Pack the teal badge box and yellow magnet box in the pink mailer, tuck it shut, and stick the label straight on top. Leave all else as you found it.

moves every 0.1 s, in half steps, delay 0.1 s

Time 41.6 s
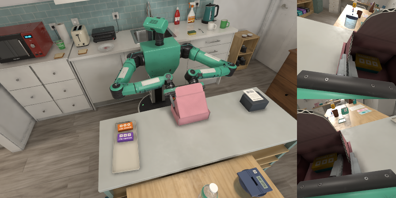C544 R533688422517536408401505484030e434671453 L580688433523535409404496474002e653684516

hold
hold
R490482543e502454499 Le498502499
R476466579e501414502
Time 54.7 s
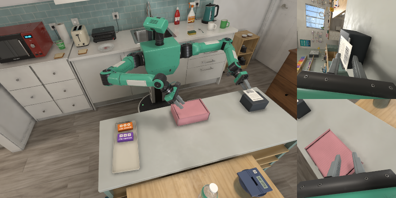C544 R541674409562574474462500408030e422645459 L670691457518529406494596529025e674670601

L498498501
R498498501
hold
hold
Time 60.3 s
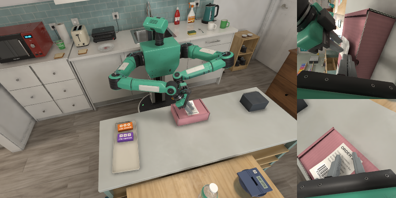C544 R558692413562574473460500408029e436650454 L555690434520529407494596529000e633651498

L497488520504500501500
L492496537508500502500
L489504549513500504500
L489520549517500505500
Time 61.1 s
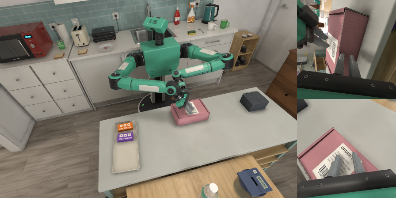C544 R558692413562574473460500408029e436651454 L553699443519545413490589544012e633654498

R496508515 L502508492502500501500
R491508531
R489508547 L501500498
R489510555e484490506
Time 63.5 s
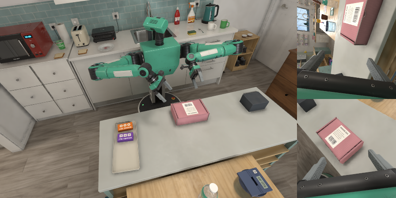C544 R520665426561574473460500408110e400642471 L580676461518547414490588546110e660643530

hold
hold
hold
hold
R503498503
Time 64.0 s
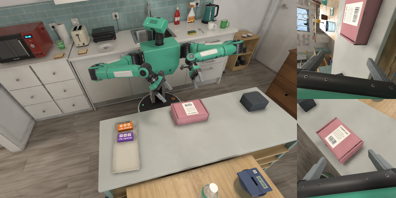C544 R520666426561574473460500408110e401642471 L580676461519547414490588546110e660643529

hold
R501498502
hold
hold
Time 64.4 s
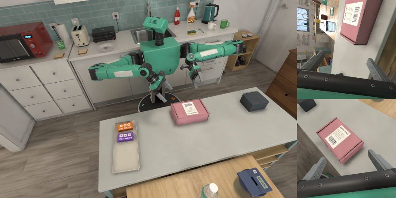C544 R520665426561574473460500408110e401642471 L580676461519547414490588546110e660643529

hold
hold
hold
hold
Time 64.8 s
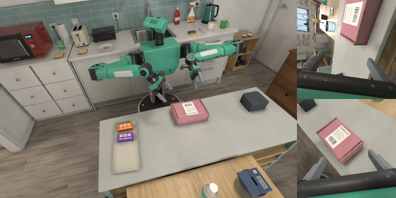C544 R520666426561574473460500409110e401642471 L580676461519547414490588546110e660643529

hold
hold
hold
hold
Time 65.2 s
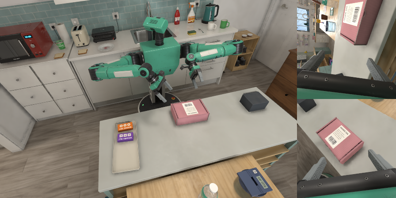C544 R520666426561574473460500409110e401642471 L580676461519547414490588546110e660643529

done
